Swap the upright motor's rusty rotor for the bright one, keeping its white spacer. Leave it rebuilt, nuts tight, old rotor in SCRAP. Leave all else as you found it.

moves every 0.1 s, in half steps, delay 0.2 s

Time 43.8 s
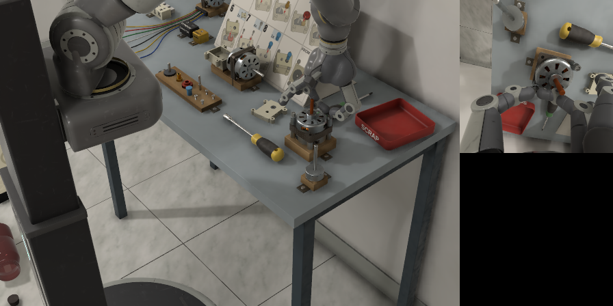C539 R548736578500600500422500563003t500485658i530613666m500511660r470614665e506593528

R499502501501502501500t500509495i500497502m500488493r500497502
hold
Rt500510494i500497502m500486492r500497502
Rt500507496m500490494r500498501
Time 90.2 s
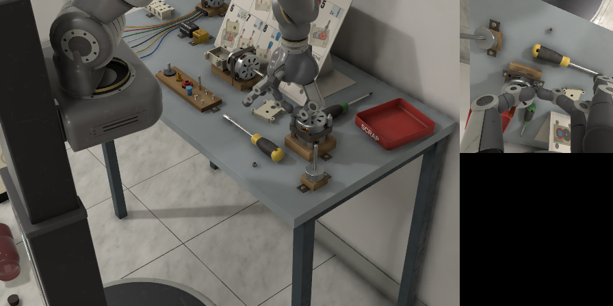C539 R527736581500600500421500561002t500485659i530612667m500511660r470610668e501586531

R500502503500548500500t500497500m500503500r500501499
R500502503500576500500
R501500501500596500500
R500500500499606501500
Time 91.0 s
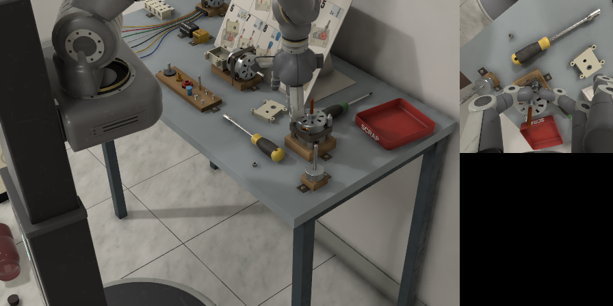C539 R527736582500600500505500600008t500482658i530612667m500514660r470611667e497583540

R503500500500612500500i500510492r500511492
R501500499500598500500i500508493r500508493
R500498500500556500500t500501499
R499500499500518500500i500504496
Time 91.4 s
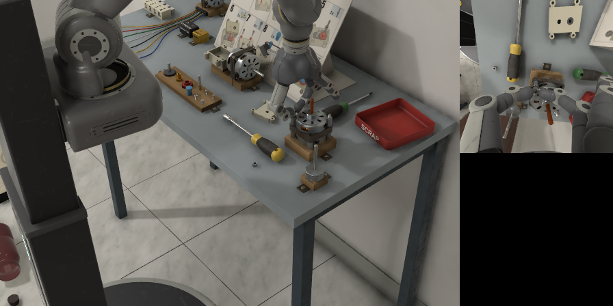C539 R528736581500600500573500568008t500482658i530617663m500514660r470617663e493581548

R499500499i500503497r500502498
Ri500503497r500503498
hold
Ri500506495m500499500r500507493
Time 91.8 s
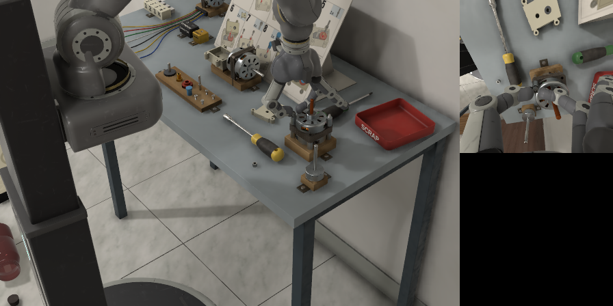C539 R528736581500600500593500537008t500483658i530619662m500514660r470618663e492580551

R500500500500498500500t500505500m500495500
R500500500500494500500r500504496
R500500500500492500500m500495500
R503500500500492500500t500500499m500499499
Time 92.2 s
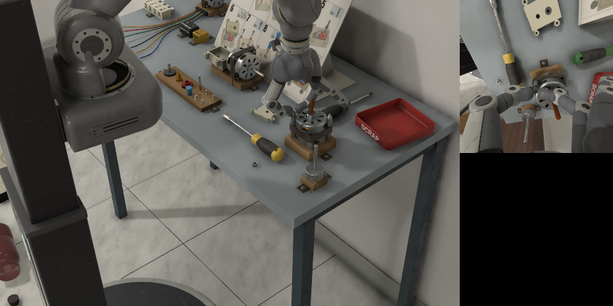C539 R528736581500600500592500538006t500484658i530621660m500513660r470622659e492580551

R501502501500474500500t500506495i500498501m500488492r500497503
R501502501500444500500t500513491i500495505m500479485r500494505
R500502500500418500500t500517489i500492507m500474482r500493506
R499500501500398500500t500517489i500492506m500475482r500492506
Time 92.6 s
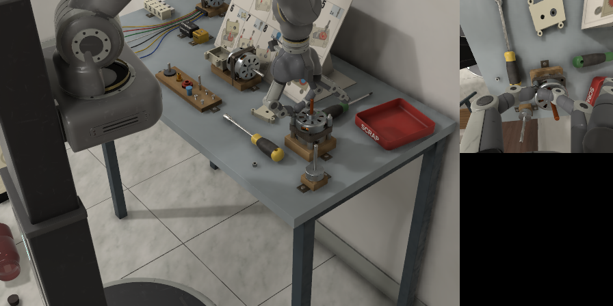C539 R528736581500600500587500549003t500485658i530624658m500511660r470624657e493580550

R499500501500388500500t500518489i500492506m500474482r500492506e519510458
R499502501500386500500t500518488i500492506r500492506
R499502501500386500500i500492505r500492505
R499502501500388500500i500492505r500492505
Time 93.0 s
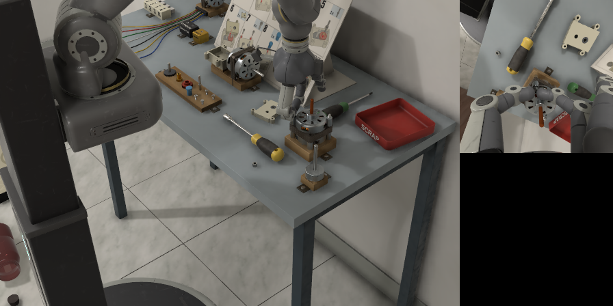C539 R528736582500600500542500591002t500485658i530615665m500511660r470617663e496582543

R499502501501392501500i500493504r500492505
R499502501501392501500i500493504r500492505
R499502501500416500500i500493504r500492505
R499502501500460500500r500492504
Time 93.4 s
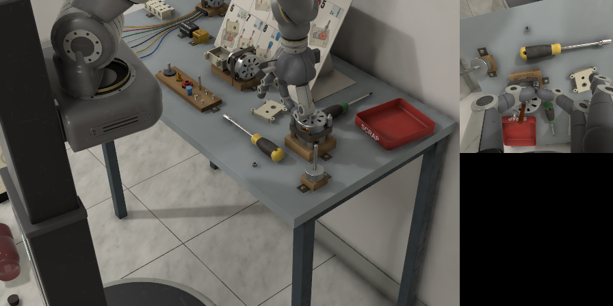C539 R527736581500600500450500586002t500485658i530605671m500511660r470606670e499584535

hold
hold
R500502503500506500500t500514491i500499500m500480487r500498501
R500502503500516500500t500505497m500492496r500501500
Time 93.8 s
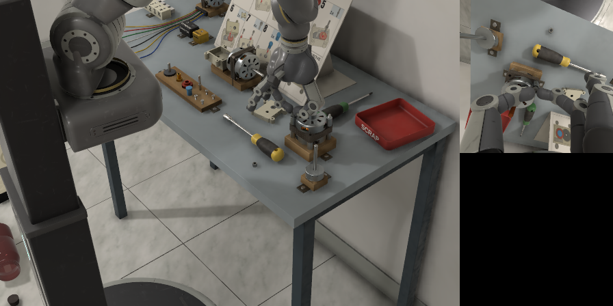C539 R527736581500600500420500561002t500485658i530599675m500511660r470597675e500586532

R500502503500542500500t500499500i500501500m500501500
R500502503501572501500t500498500m500502500r500502499
R501502501500594500500t500497500i500501500m500504500e493492522
R501502501500606500500t500497500m500503500
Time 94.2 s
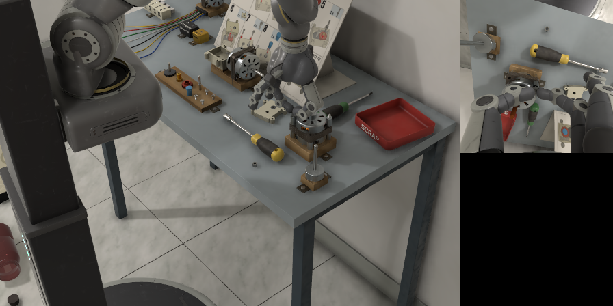C539 R527736581500600500430500572002t500485658i530598675m500511660r470597676e500585533

R500500500500612500500
R503500500500614500500
R501500499500614500500t500501500i500506496m500501500r500506497
R501500499500614500500i500513492r500516491
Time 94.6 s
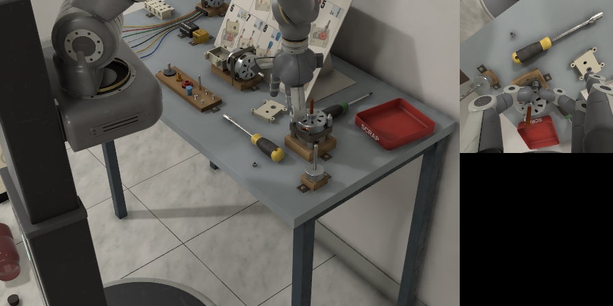C539 R527736582500600500500500600009t500482658i530599675m500514660r470598675e497583539

R501498499500612500500i500518488r500518489
R501498499500606500500i500515489r500516489
R500500500500568500500i500513490r500512491
R500500500500524500500i500509493r500509493
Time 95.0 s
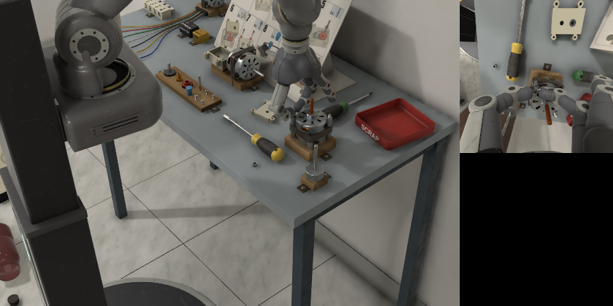C539 R528736581500600500577500564009t500482658i530610668m500514660r470611668e494581548

Ri500506495r500506495
R499500499
hold
Ri500503497r500501499
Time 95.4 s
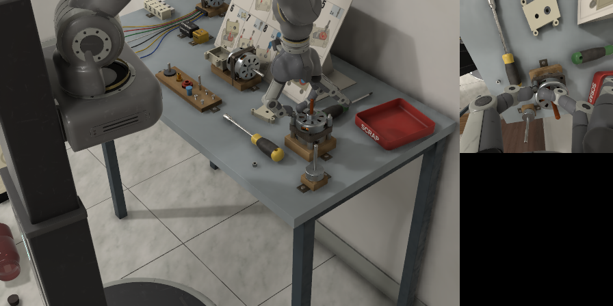C539 R528736581500600500593500537009t500483658i530624657m500515660r470623658e492580551

R500500500500498500500t500505500i500503497m500495500
R500500500500494500500
R500500500500492500500t500505500m500495500
R500500500500492500500t500502498m500496498
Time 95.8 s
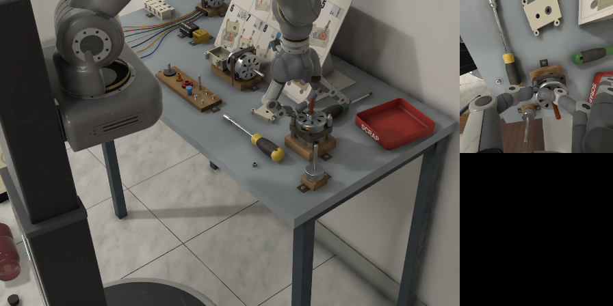C539 R528736581500600500592500538007t500483658i530622660m500514660r470624658e492580551

R501502501500478500500t500503497i500502498m500495496r500499500
R501502501500452500500i500501499r500499501
R500500500500424500500i500501499r500499501
R500500500500402500500i500501499r500501499
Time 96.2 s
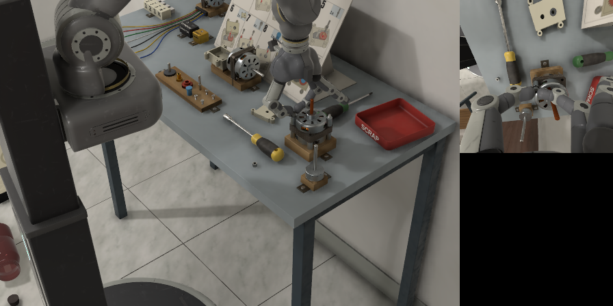C539 R528736581500600500588500548004t500485658i530621661m500512660r470622659e493580550

R499500501500388500500t500504497i500501499m500494497r500499500
R499500501500386500500
R499500501500388500500t500505497i500501499m500493496r500496503
R499500501500388500500t500506497i500501499m500492496r500495504e519516456
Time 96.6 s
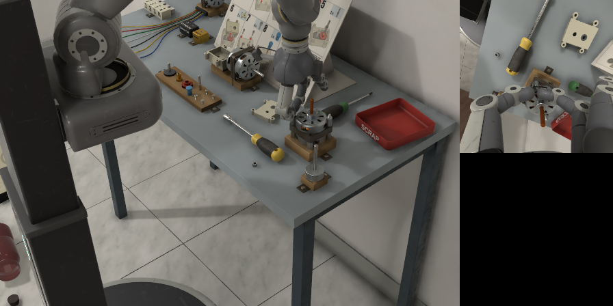C539 R528736581500600500536500593003t500485658i530618663m500511660r470620661e496582543

R499500501500390500500
R499500499501392501500t500507496i500501499m500491495r500495504
R499500501500408500500
R499500501500450500500t500508495m500489494r500497502
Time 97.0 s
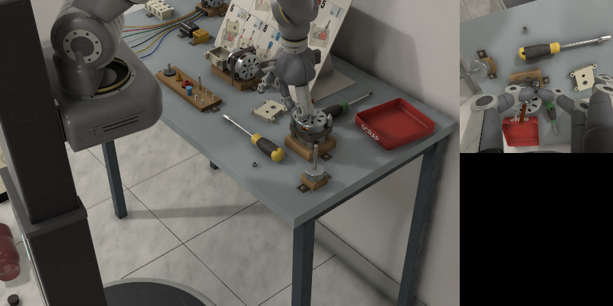C539 R527736581500600500453500588003t500484658i530615665m500511660r470615664e499584535

hold
Rt500509495i500503498m500488493r500498501
Ri500502498m500487493r500497501
Rt500506497i500501499m500492496r500499501
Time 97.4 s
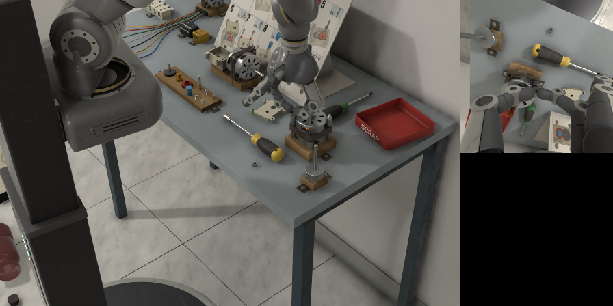C539 R527736581500600500420500561003t500484658i530613666m500511660r470612667e501586531

R500500500500506500500t500501499i500499501m500499499r500501500
R500502500500522500500t500499500m500501500r500502499
R500502500500550500500t500497500m500503500
R500500500500578500500
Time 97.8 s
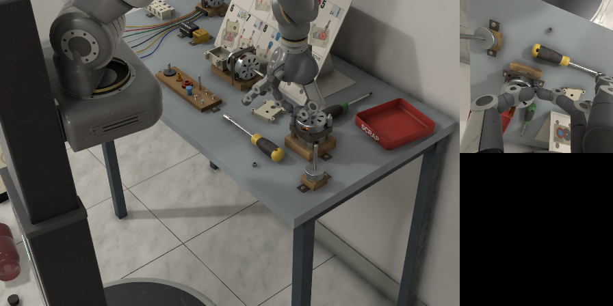C539 R527736581500600500422500562003t500484658i530615665m500510660r470611668e501586531

R501500501500596500500t500498500m500502500
R501500501499606501500i500501499m500502500r500502499
R503500500499612501500t500501500i500506495r500507495
R501498499500614500500i500508494r500509493
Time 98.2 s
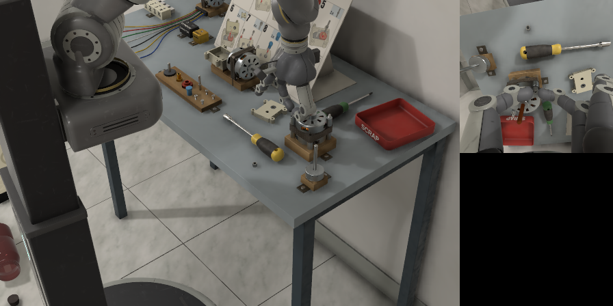C539 R527736582500600500456500590007t500482658i530614666m500513660r470611667e499584536

R501498499500614500500i500508493r500509493
R501500499500614500500i500506495r500507494
R501500499500612500500i500504496r500505496e486492532
R499500499500596500500
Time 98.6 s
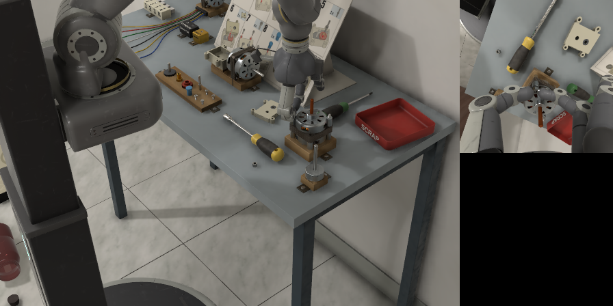C539 R528736581500600500549500587008t500483658i530621661m500514660r470619661e495581544

R500500500500552500500
R500500500i500505496
R501500499500500500500
Ri500504496
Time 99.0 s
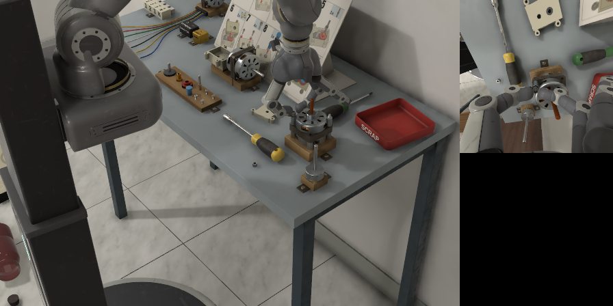C539 R528736581500600500592500538008t500483658i530621661m500514660r470625657e493580550

Ri500501499
Rt500502500m500499501
R499500499500498500500t500505500m500495501
R499500499500494500500m500495500
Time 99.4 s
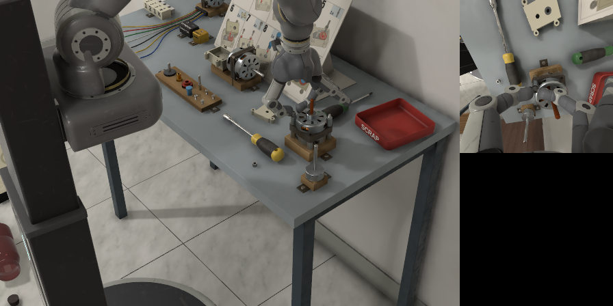C539 R528736581500600500592500538008t500483658i530625657m500514660r470624657e493580550

R500500500500492500500t500499500m500494500
R501500501500490500500t500501499m500497498
R501502501500470500500t500503497i500497503m500495496r500498501
R499502501500444500500t500505498i500496504m500495497r500497502
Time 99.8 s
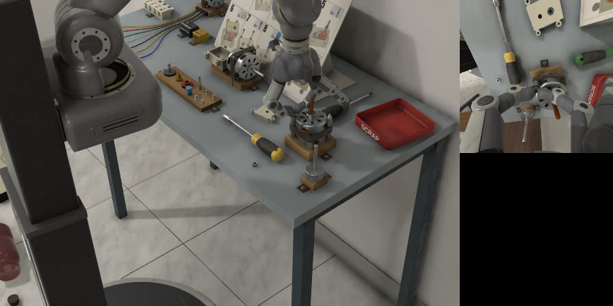C539 R528736581500600500591500541003t500485659i530625657m500512661r470624657e493580549

R499500501500416500500t500505498r500497502
R499500501500396500500m500494497r500495504
R499502501500388500500t500505497i500498502m500493496
R499502501500386500500t500506497m500492496r500495504
